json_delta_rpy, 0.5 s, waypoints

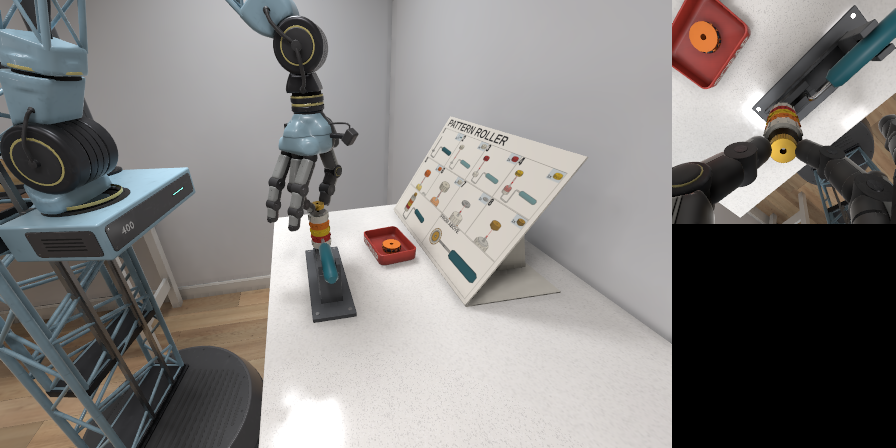R 567 -2 157, 0 0 -100, -59 -81 0, 21, tips 0 -24 175, 30 96 176, 0 21 178, -30 96 176. Base. Camera 649 -580 404, -7 88 -47, 100 5 -6

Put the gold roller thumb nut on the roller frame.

{"arm": {"position": {"x": 0.2, "y": 0.2, "z": -0.8}, "rotation": {"roll": 0.1, "pitch": 0.0, "yaw": -38.4}, "grip": 0.05, "thumb": {"thumb_x": 0.0, "thumb_y": 10.9, "thumb_z": -3.7}, "index": {"index_x": 0.0, "index_y": -0.4, "index_z": 0.2}, "middle": {"middle_x": 0.0, "middle_y": -17.5, "middle_z": -6.3}, "ring": {"ring_x": 0.0, "ring_y": 0.0, "ring_z": -0.1}}, "base": {"forward": -0.2, "left": 0.0, "turn_left": 0.0}}
